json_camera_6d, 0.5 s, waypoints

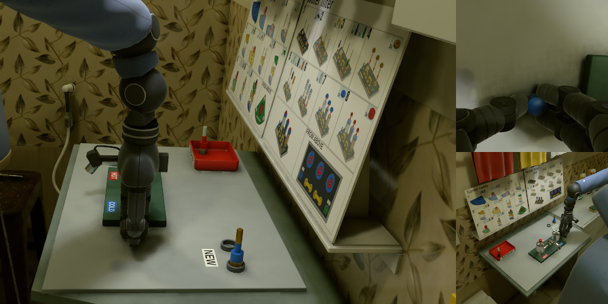R -168 142 1002, -12 92 37, -15 -38 91, 7, tips 0 -15 175, 15 14 177, -15 15 177. Camera 510, 10 -94 -33
{"arm": {"position": [-0.168, 0.142, 1.002], "rotation": [-0.982, -0.054, -0.179, -0.146, -0.381, 0.913], "gripper": 0.007, "thumb": [0.000, -0.015, 0.175], "index": [0.015, 0.014, 0.177], "middle": [-0.015, 0.015, 0.177]}}

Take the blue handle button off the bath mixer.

{"arm": {"position": [-0.167, 0.142, 1.003], "rotation": [-0.984, -0.050, -0.173, -0.143, -0.376, 0.916], "gripper": 0.018, "thumb": [0.000, -0.023, 0.176], "index": [0.015, 0.023, 0.178], "middle": [-0.015, 0.023, 0.178]}}
